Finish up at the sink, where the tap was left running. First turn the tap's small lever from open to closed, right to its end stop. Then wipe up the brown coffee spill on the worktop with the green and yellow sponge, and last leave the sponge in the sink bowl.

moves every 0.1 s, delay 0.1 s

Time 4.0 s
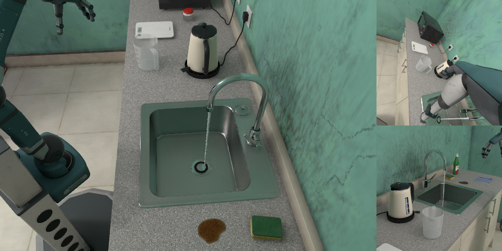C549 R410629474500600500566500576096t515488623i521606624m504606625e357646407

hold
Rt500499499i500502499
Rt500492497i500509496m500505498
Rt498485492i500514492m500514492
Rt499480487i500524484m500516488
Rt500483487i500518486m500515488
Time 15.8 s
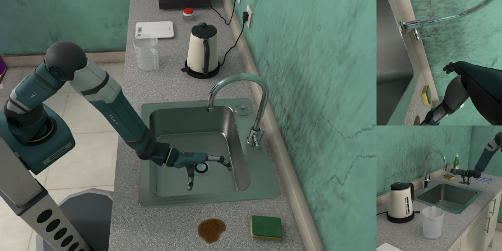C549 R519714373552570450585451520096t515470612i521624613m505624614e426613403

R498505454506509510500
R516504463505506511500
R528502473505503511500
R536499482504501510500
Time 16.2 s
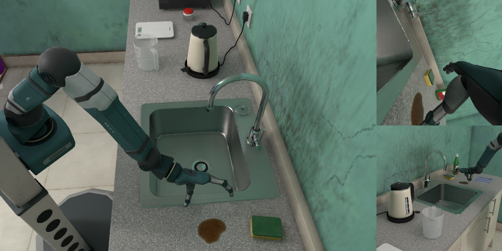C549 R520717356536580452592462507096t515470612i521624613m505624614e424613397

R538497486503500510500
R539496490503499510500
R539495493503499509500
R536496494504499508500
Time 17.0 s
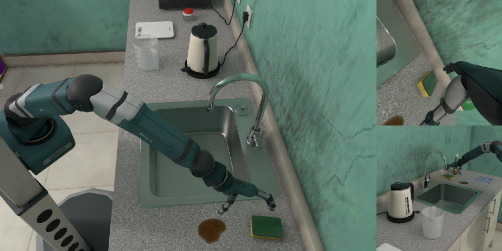C549 R548715347514591462599487504096t515470612i521624613m505624614e437631393

R523500491502501503500
R521500492502501502500
R519499493
R517500494501501500500
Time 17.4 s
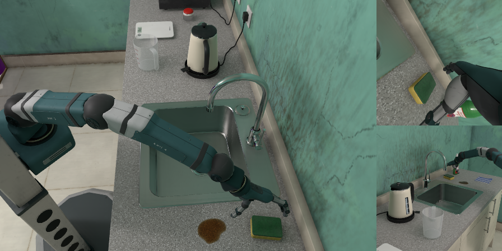C549 R557715344509593465600491502096t515470612i521624613m505624614e443646390

R513500495
R509500497
R506499498
hold
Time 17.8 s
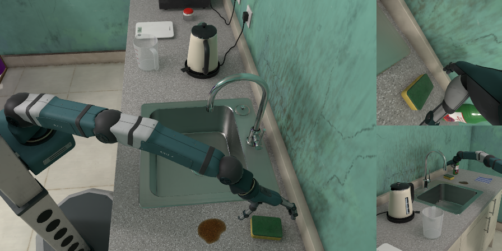C549 R562715342509594466600491502096t515470612i521624613m505624614e447660389

hold
R500499500
hold
R500501500
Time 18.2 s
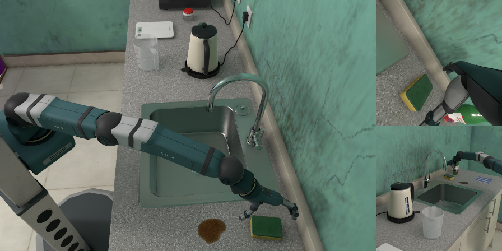C549 R563715342509593466600491502096t515470612i521624613m505624614e447663388

R500511499
R500522498499499500500
R500528498
R500528498t500503502i501495504m500495504
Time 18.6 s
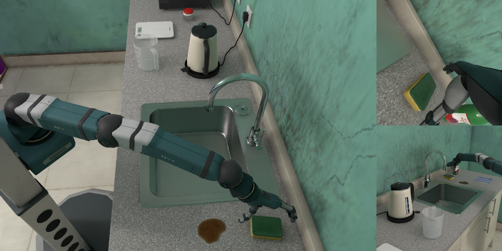C549 R563721341509593465600491502096t515470612i521624613m505624614e447665388

R500524499
R500519500t500503502
R500511500t500503502i500498501
hold
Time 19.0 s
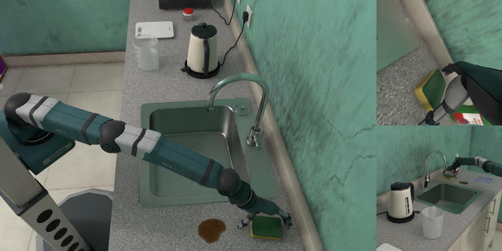C549 R563730341509593465600491502096t515473614i522619616m505620618e448671388

Rt500499499i500498500m500498500
Rt500502501i500494503m500496501
Rt500503502i500490507m500489507
Rt500511507i500491506m500489507
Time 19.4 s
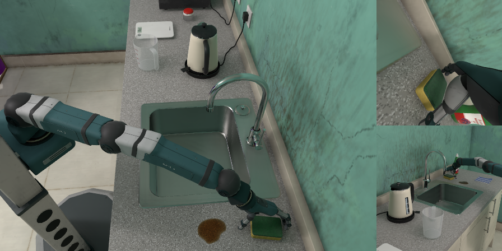C549 R563730341509593465600491502096t515475615i521615618m505617618e448672388

Rt500511507i500494504
Ri500495502
Rt500503500i500492503m499495501
Rt500504500i500489504m500494501
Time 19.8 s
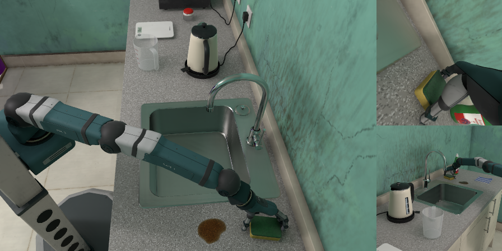C549 R563730341509593465600491502096t515486622i521608623m505607625e448671388

Rt500510502i500490502m500491501
Rt500508502i500494500m500490500
Ri500493499m500496500
Rt500503501m500496500
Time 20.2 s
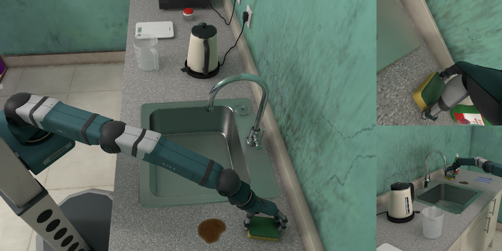C549 R563730341509593465600491502090t515493623i521598626m504597625e448671388

Rt500503501i500497500m500497500
Rt500507501i500498500
Rt500508501i500496501m499500500
Rt500511502i500493501m500499500
